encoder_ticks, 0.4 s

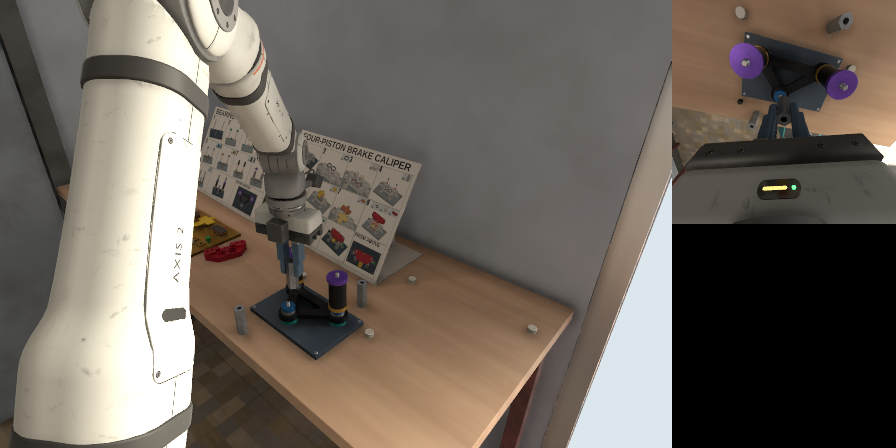R joints -31 27 105 0 47 -162, 502 264 130, 0 0 -100, 22 -97 0, 18. Torso joints 519. Base. Camera 46 -217 571, 68 56 -47, 63 -78 -1
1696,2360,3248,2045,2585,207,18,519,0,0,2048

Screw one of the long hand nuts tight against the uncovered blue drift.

1682,2375,3271,2048,2547,129,0,520,0,0,2048
